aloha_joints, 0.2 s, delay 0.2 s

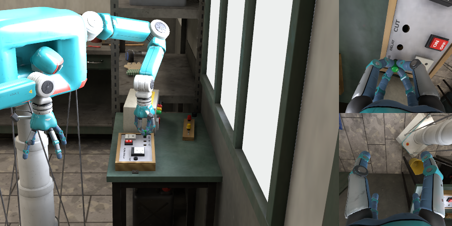R joints 58 45 -68 126 70 -93 -1, 320 -152 178, 0 0 -100, 0 100 0, 126, tips 0 -73 123, 72 0 123, 0 72 123, -72 0 123. L joints 35 80 -77 127 -126 63 -11, 260 375 58, 0 4 -100, 24 -97 -4, 11, tips 0 12 122, 13 0 122, 0 -13 122, -12 0 122. Torso joints 617. Base. Camera 1472 -914 815, -60 72 -35, 76 65 3
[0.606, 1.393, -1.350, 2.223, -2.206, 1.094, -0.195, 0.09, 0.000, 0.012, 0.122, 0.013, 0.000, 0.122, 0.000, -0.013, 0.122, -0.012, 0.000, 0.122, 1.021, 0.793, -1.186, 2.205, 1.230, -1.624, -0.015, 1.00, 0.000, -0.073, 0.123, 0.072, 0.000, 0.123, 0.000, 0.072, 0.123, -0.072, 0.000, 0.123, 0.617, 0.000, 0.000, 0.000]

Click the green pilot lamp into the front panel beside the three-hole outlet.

[0.581, 1.351, -1.360, 2.167, -2.239, 1.072, -0.200, 0.00, 0.000, -0.007, 0.109, -0.014, 0.001, 0.104, 0.001, 0.016, 0.101, 0.015, 0.001, 0.103, 1.022, 0.791, -1.186, 2.200, 1.232, -1.624, -0.017, 1.00, 0.000, -0.073, 0.123, 0.072, 0.000, 0.123, 0.000, 0.072, 0.123, -0.072, 0.000, 0.123, 0.617, 0.000, 0.000, 0.000]
